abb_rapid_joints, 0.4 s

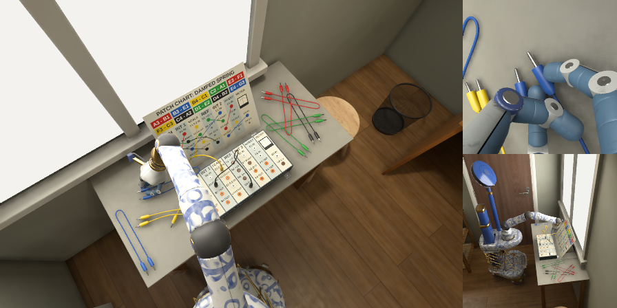R joints 20 53 14 59 23 77 71, 646 8 15, -1 57 -82, 2 -82 -57, 22, tips 0 28 102, 14 5 145, -14 5 145. Torso joints 329. Base. Camera 264 -94 995, 30 -22 -93, -58 -82 1
MoveAbsJ [19.9,53.4,14.2,58.6,23.5,77.4,71.1], vmax, fine, tool0;
g_MoveTo 22.4;
Set_thumb [0.0,28.2,102.3];
Set_index [13.9,4.9,144.9];
Set_middle [-13.9,4.6,144.9];
Set_torso [328.8];
Set_base [0.0,0.0,0.0];

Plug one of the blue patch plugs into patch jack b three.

MoveAbsJ [19.7,53.8,14.2,58.9,23.4,77.0,71.2], vmax, fine, tool0;
g_MoveTo 15.5;
Set_thumb [0.0,28.2,102.0];
Set_index [-9.2,0.5,134.4];
Set_middle [10.2,0.2,134.4];
